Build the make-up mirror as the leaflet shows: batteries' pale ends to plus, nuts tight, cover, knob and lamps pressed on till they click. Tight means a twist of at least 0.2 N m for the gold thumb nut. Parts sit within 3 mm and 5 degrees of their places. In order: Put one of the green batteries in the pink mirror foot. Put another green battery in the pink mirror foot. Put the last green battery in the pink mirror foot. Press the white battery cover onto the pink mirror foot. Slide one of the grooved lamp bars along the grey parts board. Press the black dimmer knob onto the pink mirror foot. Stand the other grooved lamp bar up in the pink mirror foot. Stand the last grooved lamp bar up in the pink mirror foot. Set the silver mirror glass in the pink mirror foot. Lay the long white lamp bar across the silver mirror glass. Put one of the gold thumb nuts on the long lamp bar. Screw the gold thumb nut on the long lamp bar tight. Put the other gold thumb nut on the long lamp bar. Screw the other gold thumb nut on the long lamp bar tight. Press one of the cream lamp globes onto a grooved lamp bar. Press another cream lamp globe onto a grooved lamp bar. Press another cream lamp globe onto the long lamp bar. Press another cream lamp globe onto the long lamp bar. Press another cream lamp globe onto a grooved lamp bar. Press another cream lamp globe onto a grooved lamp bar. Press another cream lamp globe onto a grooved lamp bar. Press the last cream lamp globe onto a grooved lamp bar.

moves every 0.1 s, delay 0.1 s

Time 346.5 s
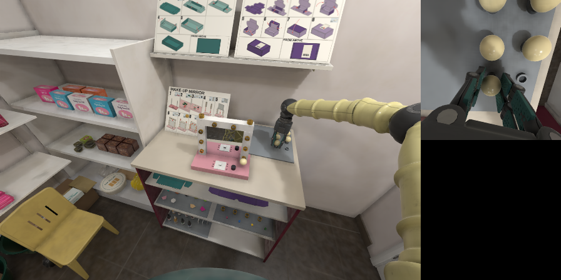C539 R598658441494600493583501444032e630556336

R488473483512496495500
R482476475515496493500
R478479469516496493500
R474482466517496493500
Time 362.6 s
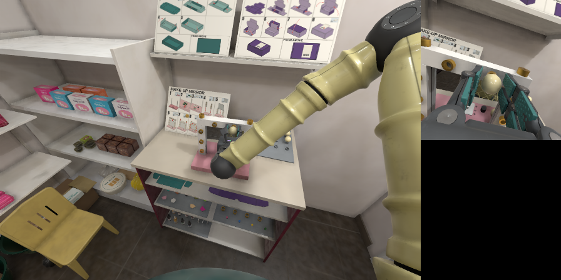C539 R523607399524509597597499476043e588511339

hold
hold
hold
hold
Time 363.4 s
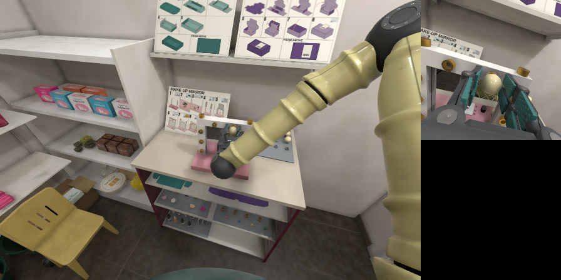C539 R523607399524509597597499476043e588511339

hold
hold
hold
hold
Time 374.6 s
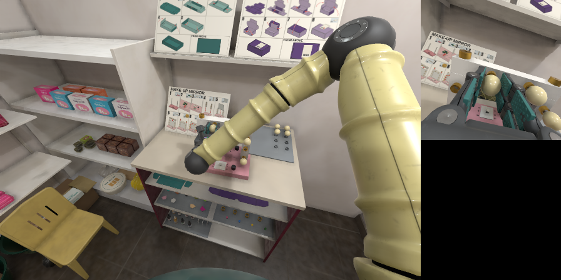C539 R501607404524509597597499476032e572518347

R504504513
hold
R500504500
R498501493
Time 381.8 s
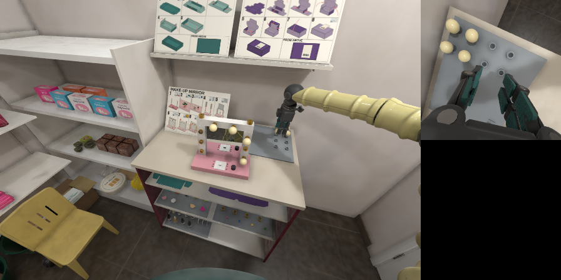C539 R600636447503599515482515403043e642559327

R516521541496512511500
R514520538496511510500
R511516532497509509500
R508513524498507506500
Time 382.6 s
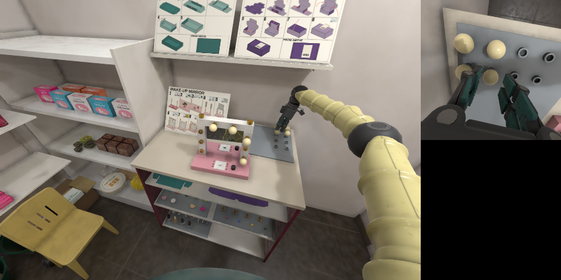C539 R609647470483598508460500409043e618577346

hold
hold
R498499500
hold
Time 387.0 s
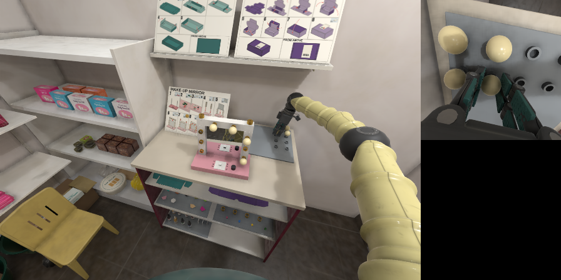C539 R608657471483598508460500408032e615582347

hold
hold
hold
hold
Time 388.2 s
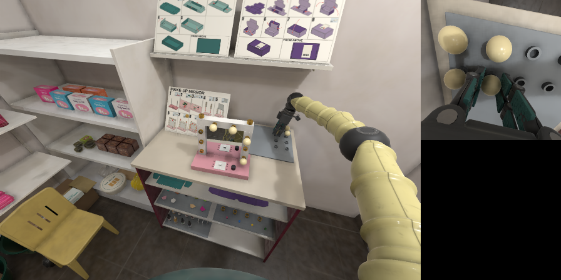C539 R608657471483598508460500408032e615582347

hold
hold
R500497500
R500487499
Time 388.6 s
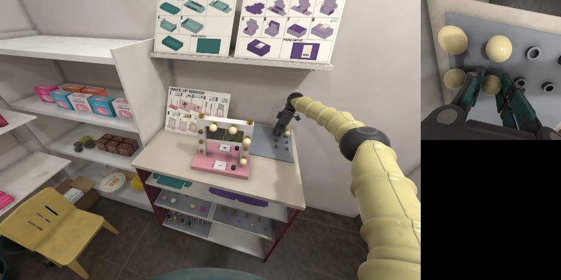C539 R608657471483598508460500408032e615582347

R499477497500499499500
R495477487502496496500
R492484476503494494500
R491487468504492493500
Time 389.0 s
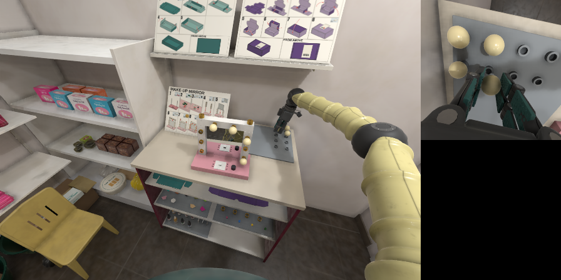C539 R606650467487599509463504407032e621577344

R488489462505490492500e542480468
R485490456505489491500e540480466
R482490452506488490500e536479466
R481490450506487489500e531481468
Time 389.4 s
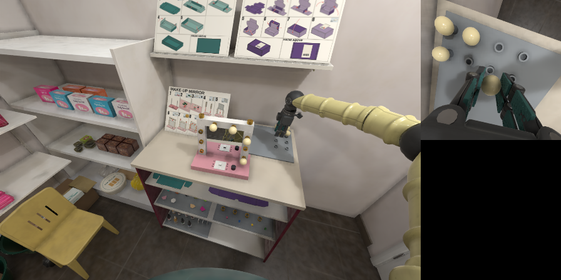C539 R601645449499599517479516404032e639567330

R479492450506487488500
R478494450506488487500
R476495451507488487500
R474495452507489487500
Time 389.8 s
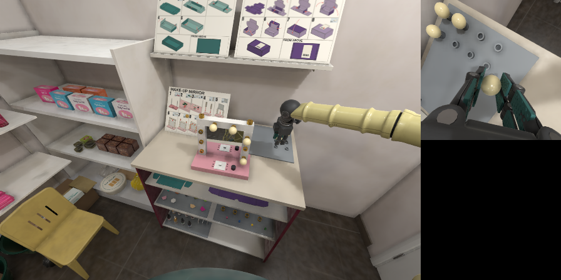C539 R592642428513595529501529404032e651559317

R472496453507489487500e509493487
R470498455508489487500
R467498457508489486500
R464497460507490486500
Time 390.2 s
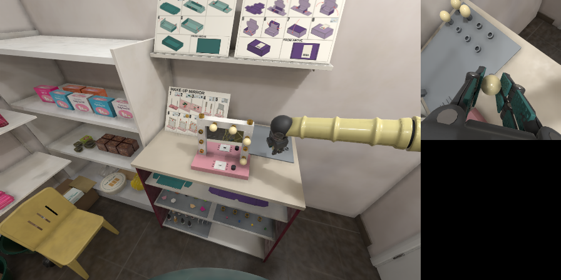C539 R580641407525587544524538411032e655555311

R460496464507490486500
R458497467508490485500
R455496472508490485500
R453495478507491486500
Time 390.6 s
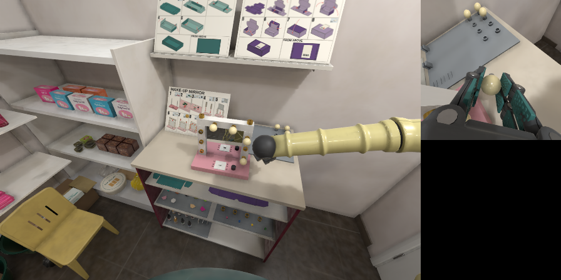C539 R563640391534574558546541421032e649550318

R450492484507491485500
R448491489507490485500
R447490495507490485500
R447489499506491485500
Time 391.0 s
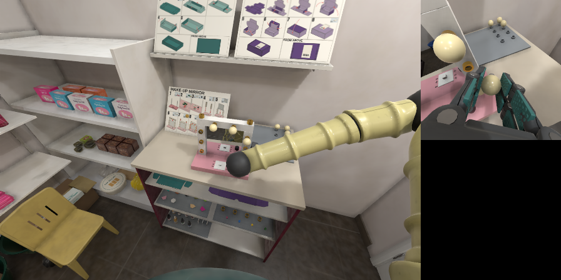C539 R542636385539559571565537434032e628545335

R446487504506491485500
R446485509506490485500
R447485512506489485500
R448485515506489486500
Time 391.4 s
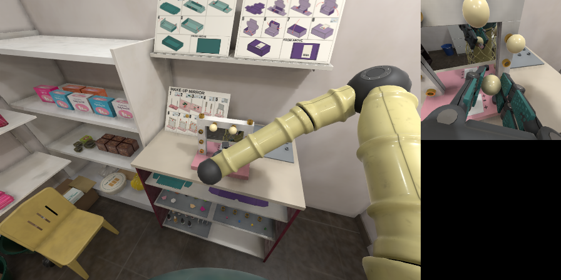C539 R519630387540543581581525447032e599540349

R449485518506489486500
R449485520506488486500e444483505
R451485521506487486500e448482501
R454486521505488487500e455484499
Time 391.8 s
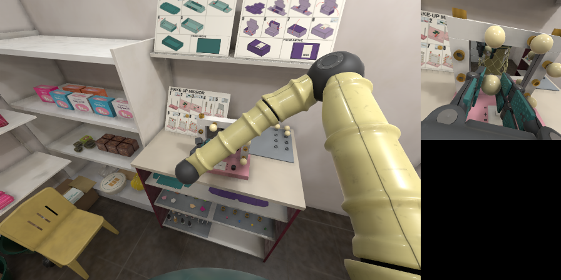C539 R496624396533527591593510464032e573533353

R466489521504490491500e469489498
R482494520502493494500
R494497513
R500499505
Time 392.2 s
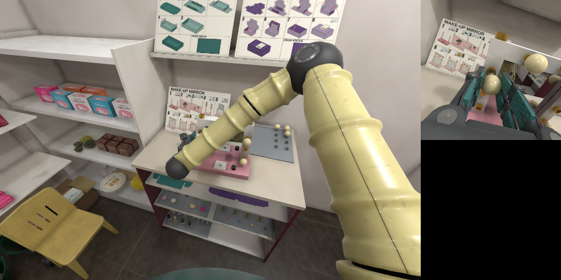C539 R484620404524518595597499475032e558528353

hold
hold
hold
hold
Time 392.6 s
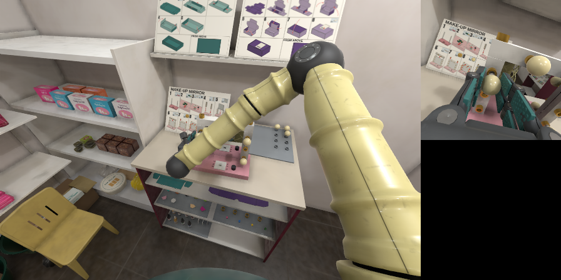C539 R484620405524518595597499476032e558528353

hold
R501500500
hold
hold
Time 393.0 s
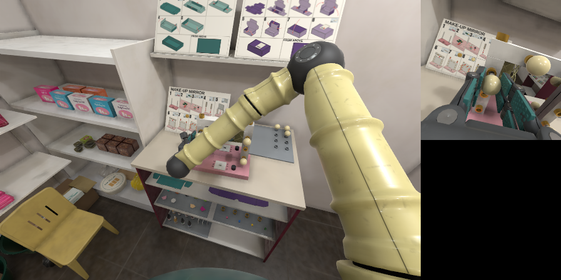C539 R484620405524518595597499476032e559528353

hold
hold
hold
hold
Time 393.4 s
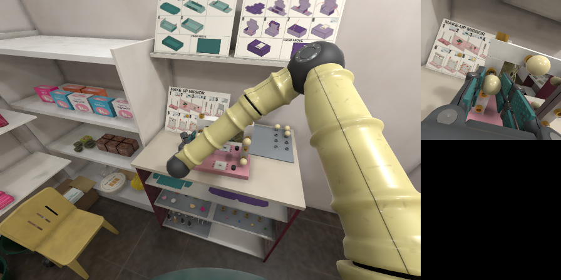C539 R484620405524518595597499476032e559528353

hold
hold
hold
hold
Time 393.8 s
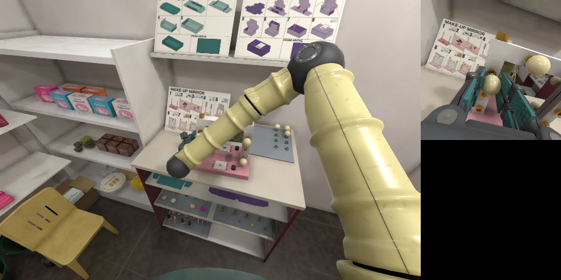C539 R484620405524518595597499476032e559528353

hold
hold
hold
hold
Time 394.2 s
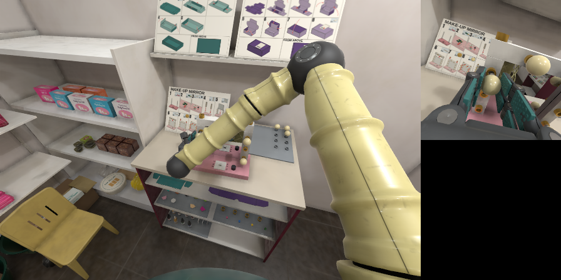C539 R484620405524518595597499476032e559528353

hold
hold
R500500502501500500500
R500500505
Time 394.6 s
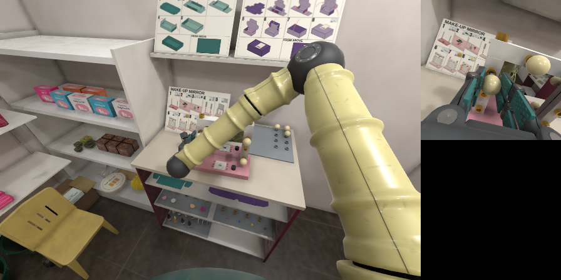C539 R484620405524518595597499476032e559528353

R500500507
R501500506
R501500504
hold
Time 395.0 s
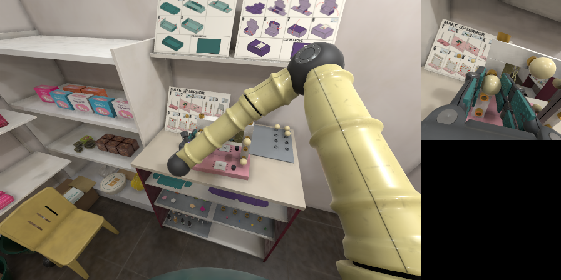C539 R484620408524518595597500476032e559529353

hold
hold
hold
hold
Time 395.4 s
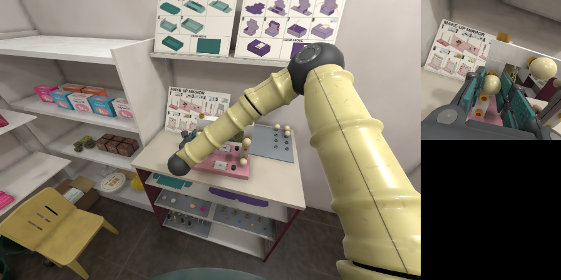C539 R485620408524518595597500476032e559529353

hold
hold
R502501506
R503503512
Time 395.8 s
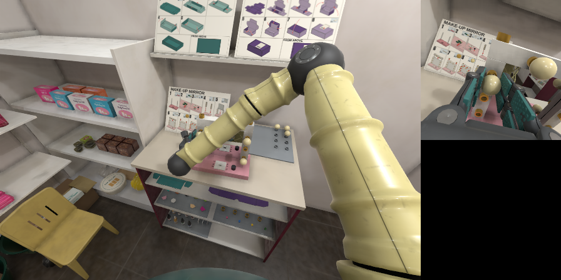C539 R485620408524518595597500476032e559529353

R503503510
R502503508
R501502503
R499501497
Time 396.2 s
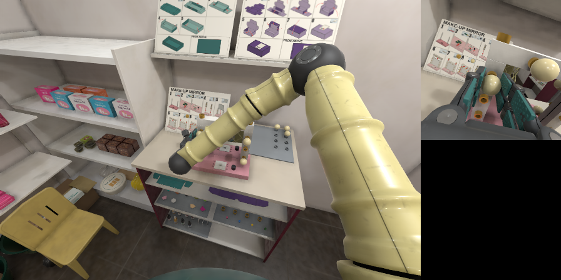C539 R485620410524518596597500476032e560529354

R499500497
hold
hold
hold
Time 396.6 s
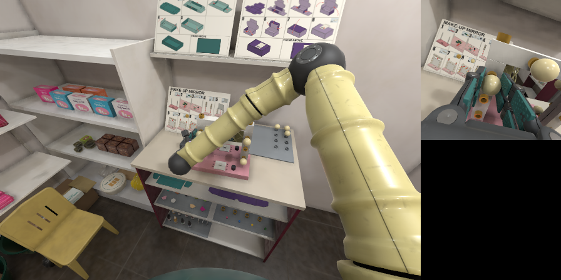C539 R485620409524518596597500476032e560529353

hold
hold
R500500497500500500511
hold
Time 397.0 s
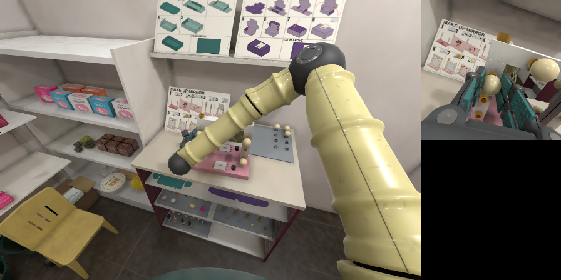C539 R485620409524518596597500476032e560529353

hold
hold
hold
hold
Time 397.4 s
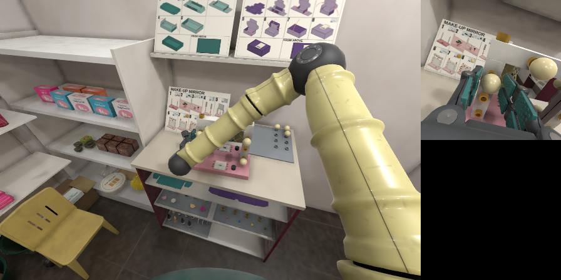C539 R485620408523518596597500476043e560529353

hold
hold
hold
hold
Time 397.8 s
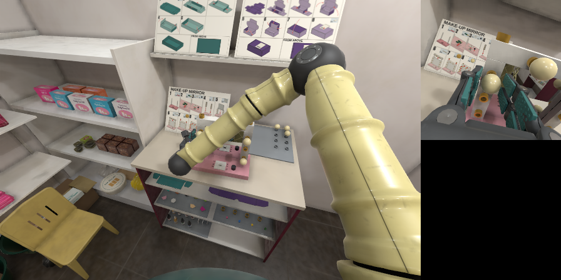C539 R485620408524518596597500476043e560529353

hold
hold
hold
hold
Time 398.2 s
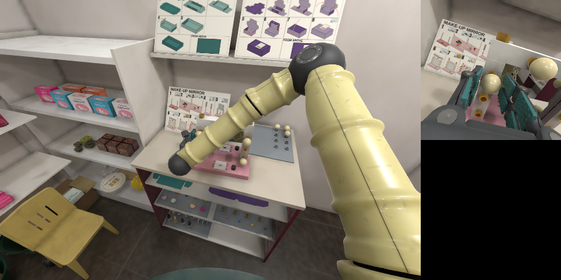C539 R485620408524518596597500476043e560529353

hold
hold
hold
hold
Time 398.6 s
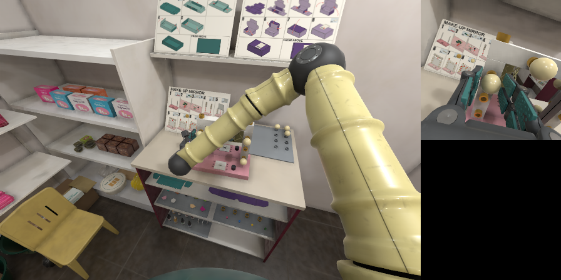C539 R485620408524518596597500476043e560529353

hold
hold
hold
hold
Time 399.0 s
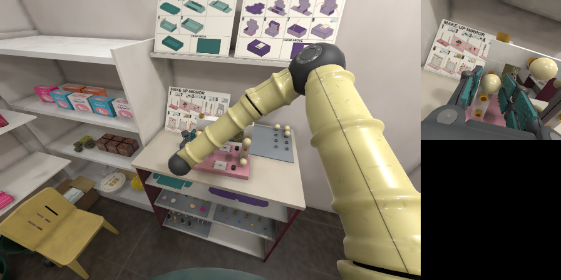C539 R485620408524518596597500476043e560529353

R497500489
R497501477e494498499
R509503468498503505500e508501500
R524504466496506510500e526505500
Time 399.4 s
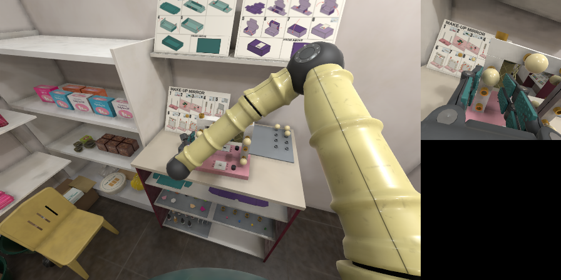C539 R485620402524518595597500476043e559528353

R537507469495507513500e541509500
R544510472494508514500e549511498
R546512476494509514500e554514496
R547513479493509514500e557515492
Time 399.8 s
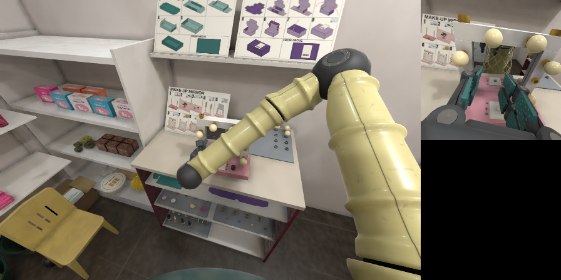C539 R500624388529531591592517465043e574532352

R550514483493508514500e562515487
R551514486493508514500e564514482
R551515491492509514500e566515477
R551513496492509514500e568513470
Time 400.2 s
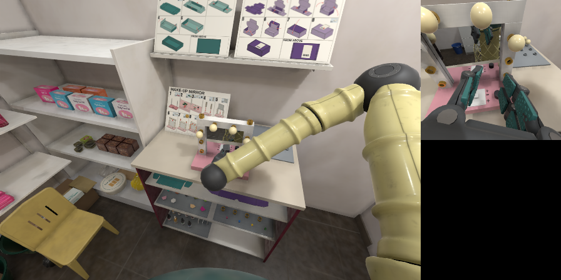C539 R519629382531545584584529454043e601538347

R552512501492509514500e565512465
R551510506492509513500e562511462
R550507512491510513500
R549506516491510513500
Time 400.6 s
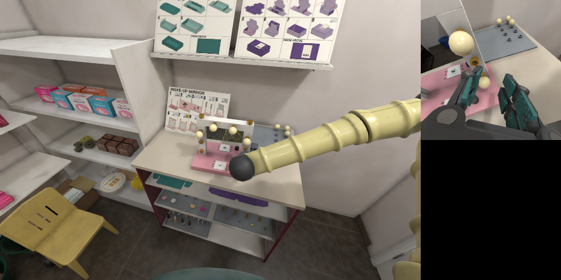C539 R544635383531563572567539437043e629543333

R547504520491510513500
R545503524491510512500
R543502528492510512500
R541501531492511512500
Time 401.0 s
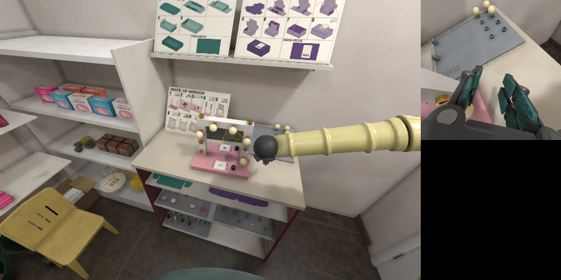C539 R564637393527577558548541422043e649548316

R540499533492511512500
R538499534492511511500
R537500536492511511500
R535501538493511511500
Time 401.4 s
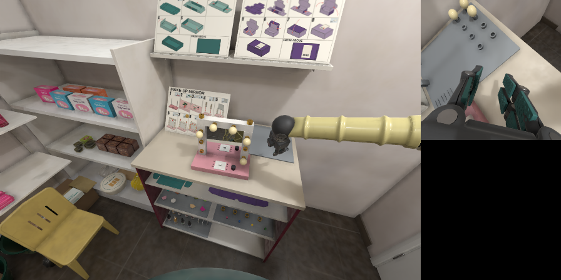C539 R582637408521588543526537411043e656550308

R534502538493512511500
R533502539493512511500e495511510
R531503540493512511500e492513514
R530505540493512511500
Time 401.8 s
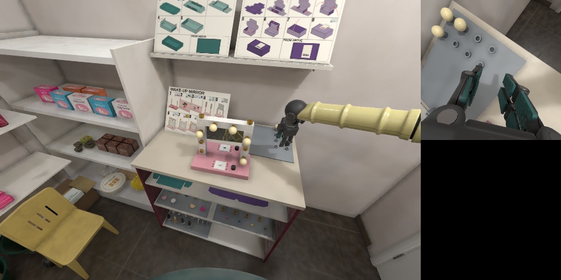C539 R595638423513594531507530405043e656554311

R530506541493512510500
R529507541494512510500
R528509541494512510500
R528511541494512510500
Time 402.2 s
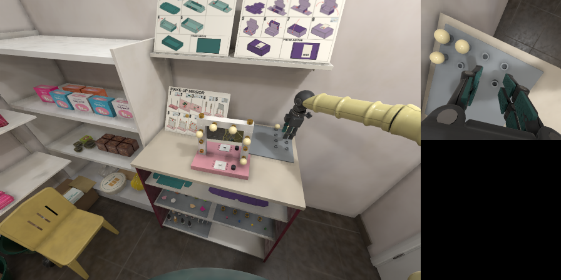C539 R610640443499599517482517403043e649559320

R525511539495511509500
R524511536495511508500
R520509530496509506500
R514508523497507505500
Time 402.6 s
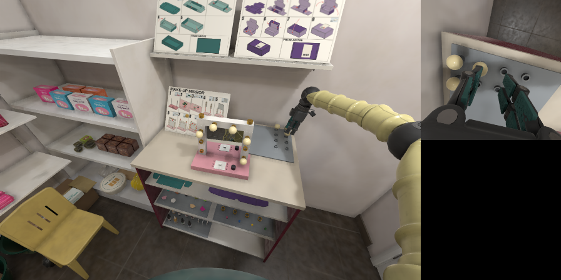C539 R621645460487599509465504407043e635569334

R507505514498504503500
R502502505500502500500
hold
hold
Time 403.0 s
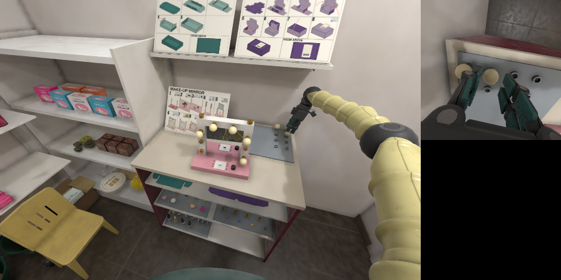C539 R625647465483598508460500408043e624575342

hold
hold
hold
R498498500
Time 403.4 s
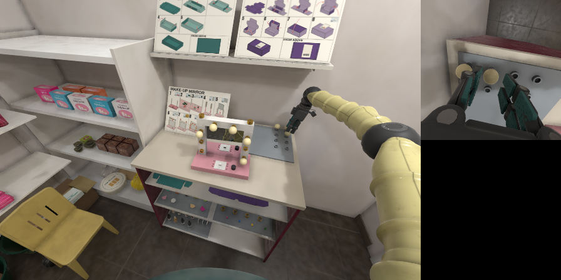C539 R624647465483598508460501408043e625575341

hold
R498499500
hold
hold
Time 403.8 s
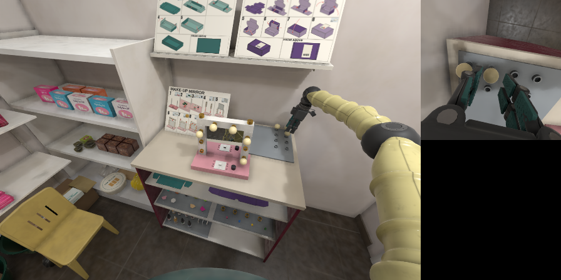C539 R624647465483598508460501408043e625575342

hold
hold
hold
hold
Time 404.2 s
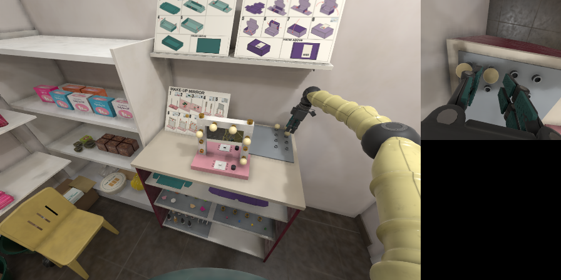C539 R624647465483598508460501408043e625575342

hold
R498510500
R496520501
R495525502
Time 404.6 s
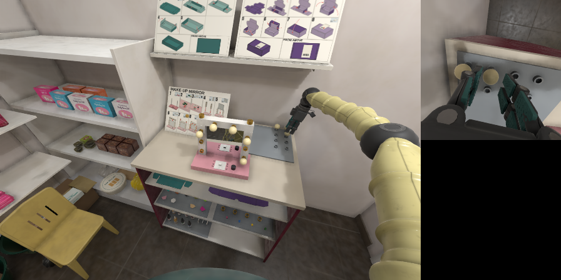C539 R624650465483598508460501408043e625576342

R496522502
R498512500
R499503499
hold
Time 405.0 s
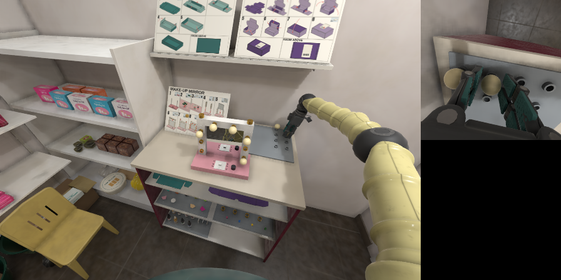C539 R622657466483598508460500408043e622580343

R499499500500500500460
R500499500500500500460
R500499500500500500460
hold
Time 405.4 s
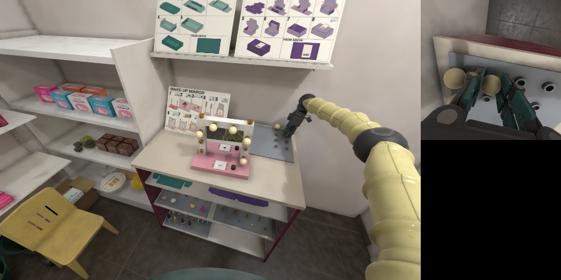C539 R622657466483598508460500408032e623580343

hold
hold
hold
hold
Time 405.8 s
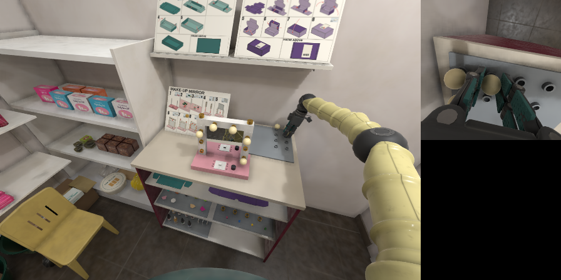C539 R623657466483598508460500408032e622580343

hold
hold
R500499499
hold
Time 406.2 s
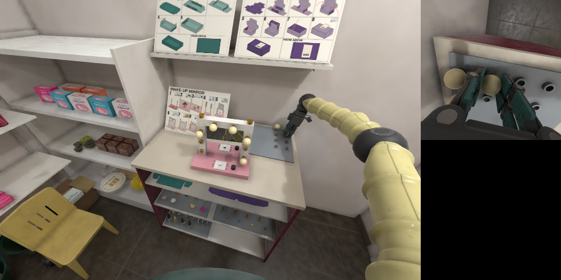C539 R623657466483598508460500408032e622580343

hold
hold
hold
hold
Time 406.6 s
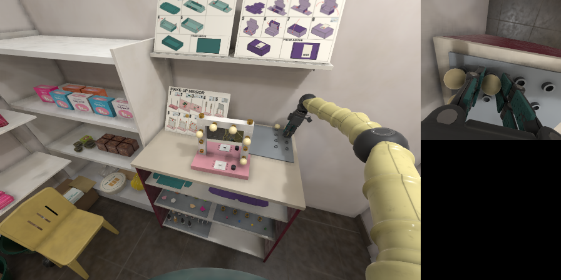C539 R623657466483598508460500408032e623580343

hold
hold
hold
hold
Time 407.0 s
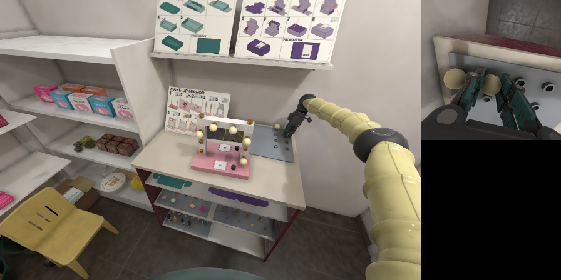C539 R623657466483598508460500408032e623580343

hold
hold
hold
hold
